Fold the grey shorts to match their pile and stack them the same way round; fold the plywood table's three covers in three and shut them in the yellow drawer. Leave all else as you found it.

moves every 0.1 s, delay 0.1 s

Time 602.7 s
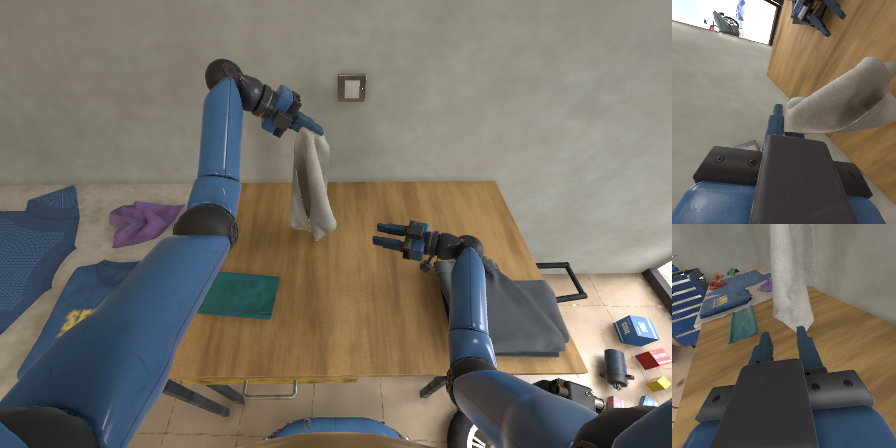C551 R525667375408517534535500594036e560649278 L489610408578562509440579485006e444603328 E500552

hold
hold
hold
hold
hold
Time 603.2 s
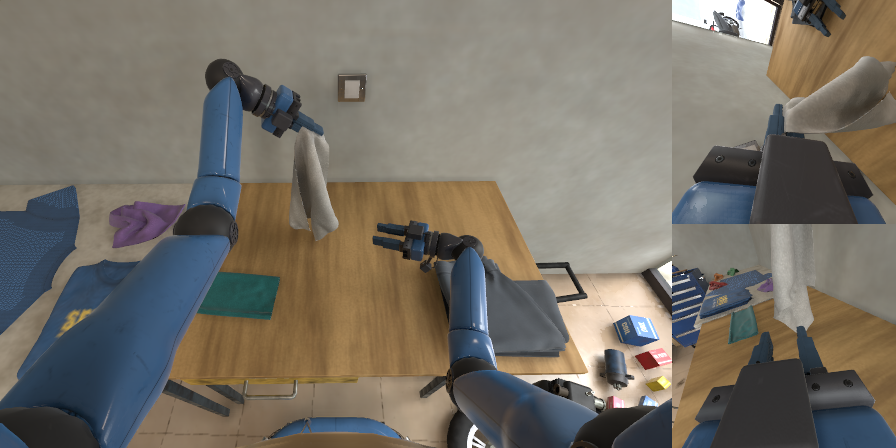C551 R525667375408517534535500594036e560649278 L489610408578562509440579485006e444603328 E500552

hold
hold
hold
hold
hold
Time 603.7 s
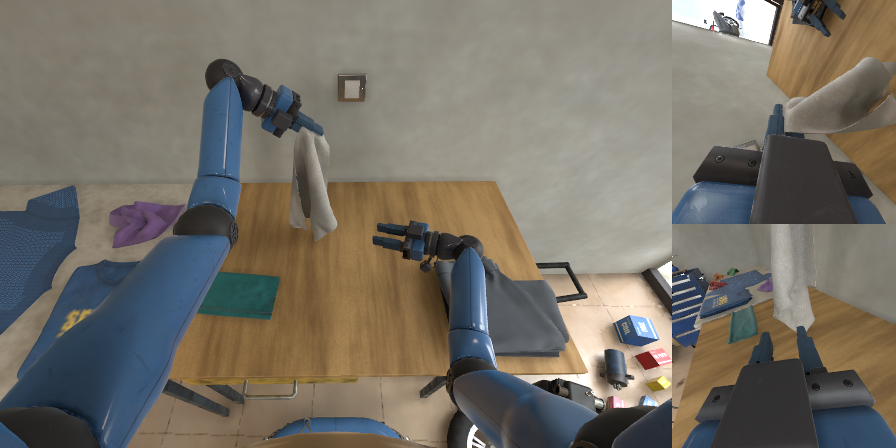C551 R525667375408517534535500594036e560649278 L489610408578562509440579485006e444603328 E500552

hold
hold
hold
hold
hold
